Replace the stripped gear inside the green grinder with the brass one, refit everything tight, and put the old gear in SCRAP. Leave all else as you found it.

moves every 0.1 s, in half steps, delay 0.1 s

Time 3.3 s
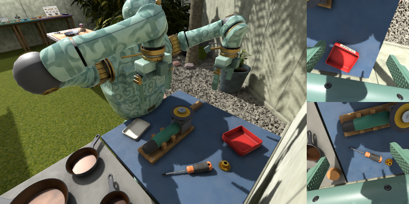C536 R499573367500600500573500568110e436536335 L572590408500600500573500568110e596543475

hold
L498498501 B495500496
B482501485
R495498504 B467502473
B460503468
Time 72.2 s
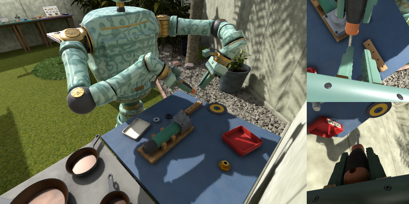C536 R536594408578563500500500600031e438573362 L552596415456590502507501600016e586549485

R503470518505556541500e618408535 L547524587490566461500
R509474512509560541500e606398544 L549526586485568461500
R511476500515562541500 L544530578482564464500
R513478489521562539500 L534538564483556470500
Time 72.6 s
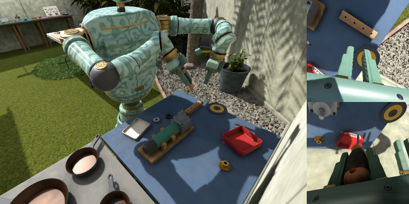C536 R537588411551583477542500591031e459556369 L563601433486599507553501585016e588548497

R511482479524560536500 L525554544487538481500
R510486469529560532500 L515572524492522490500
R506492459534560528500 L505572509496510495500
R498496449534560524500 L499558503
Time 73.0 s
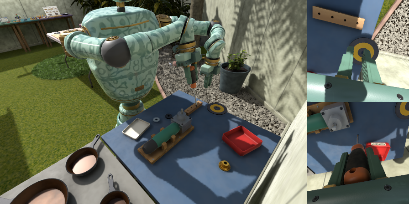C536 R539584406516597480578500562031e469540377 L568615441500600500573500568016e587554510

R493504453530550517500 L498534501
R491514465523536511500e492516490 L498514501
R493520481513520506500
R497522492505508502500
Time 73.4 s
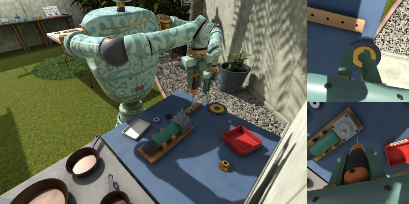C536 R538586397500600499595500533031e469539377 L568621441500600500573500568016e587558511

R499514498
R498506501
hold
hold
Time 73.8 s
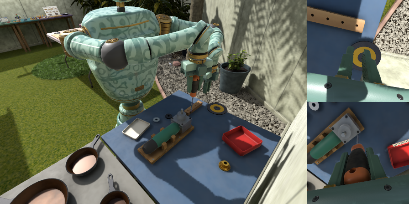C536 R538589396500600500595500531031e469541377 L568621442500600500573500568016e587558511

hold
R501508502
R499516503
R499516503
R500514500
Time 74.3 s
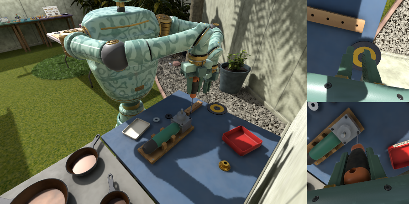C536 R538591396500600500595500531031e469542377 L568621442500600500573500568016e587558511

R500516500
R499516503
R499516503
R498518501500496500500
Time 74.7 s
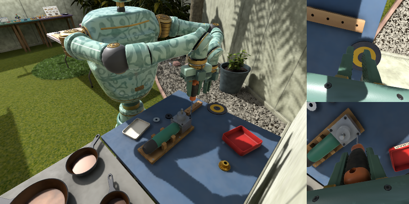C536 R538595397500600500595501531031e469545377 L568621441500600500573500568016e587558511

R498512501500474500500
R498506501502446499500
R500506500503416501500
R500504500503394501500e504536505
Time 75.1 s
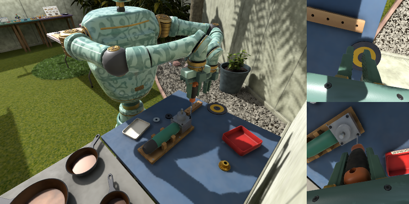C536 R538597397500600499587500550031e469547376 L567621442500600500573500568016e587558511

R501504502500386500500
R499504503500382500500
R500504500502382499500e502540510
R500504500502382499500
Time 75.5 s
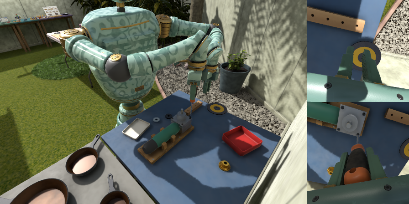C536 R538597397500600499510501600031e470556378 L567621442500600500573500568016e587558511

R500502500500384500500
R500502500500384500500e503538514
R500502500500382500500e502528510
R500502500500384500500e498508501
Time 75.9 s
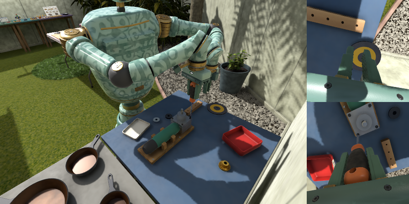C536 R538597396500600500437500577031e470561380 L567621442500600500573500568016e587558511

R500502500499384498500e497502499
R500502500500382500500
R501502502500384500500e501506502
R501502502500384500500e497500497
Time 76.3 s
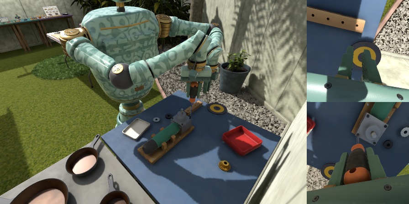C536 R538597396500600500400500500031e471563381 L567621441500600500573500568016e587558511

R500502500502384499500e497500497
R500502500502384499500e498506501
R500502500500384500500e498504501
R501502502500384500500e500500500
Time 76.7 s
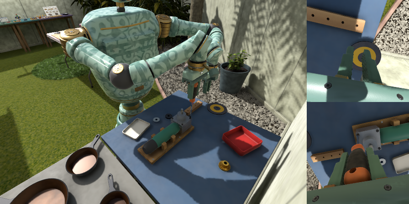C536 R538597396500600500437500423031e471562381 L567621442500600500573500568016e587558511

R500502500502382499500e497502499
R500502500502388499500e498506501
R500502500502404499500e497504499
R501502502499430498500
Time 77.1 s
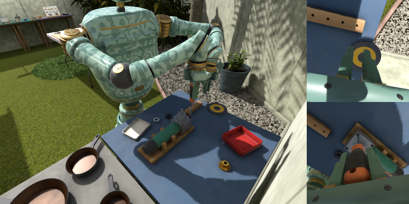C536 R538597396499600500519501402031e471562381 L567621441500600500573500568016e587558511

R501502502499462498500e497504499
hold
R500502500502496499500
hold
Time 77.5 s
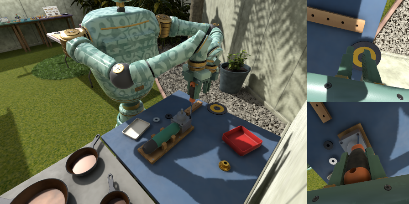C536 R538597397499600500549500413031e471562381 L567621442500600500573500568016e587558511

hold
R501494502
R501488502499506498500
R501488502499528498500
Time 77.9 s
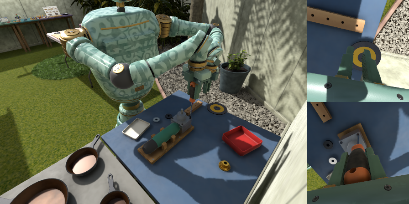C536 R538596396499600500550501414031e471562381 L567621442500600500573500568016e587558511

R498494501500556500500
R498498501500584500500
R500498500500604500500
R498500501500612500500
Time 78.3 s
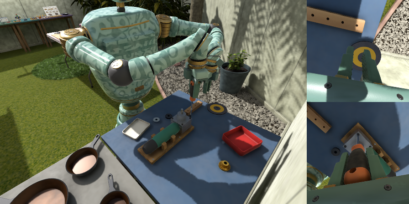C536 R539595397500600500512500401031e470557379 L568621442500600500573500568016e587558511

R498500501500614500500
R498498501500616500500
R498498501500614500500
R500498500500614500500
